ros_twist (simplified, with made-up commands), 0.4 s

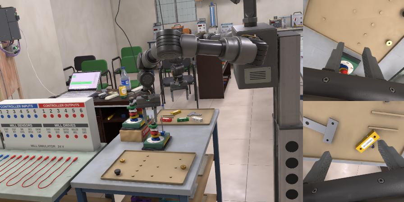R 482 -444 124, 2 -8 -100, 98 21 0, 89. L 550 250 227, 0 0 -100, 99 16 0, 36. Base. Camera 230 1700 746, 20 -94 -27, -98 -17 -12

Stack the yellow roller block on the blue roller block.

right_twist: {linear: {x: 0.067, y: -0.054, z: -0.094}, angular: {x: -0.37, y: -0.18, z: 1.04}}
right_gripper: {position: 0.089}
left_twist: {linear: {x: 0.000, y: 0.000, z: 0.000}, angular: {x: 0.00, y: 0.00, z: 0.00}}
left_gripper: {position: 0.036}
cmd_vel: {linear: {x: 0.000, y: 0.000}, angular: {z: 0.000}}
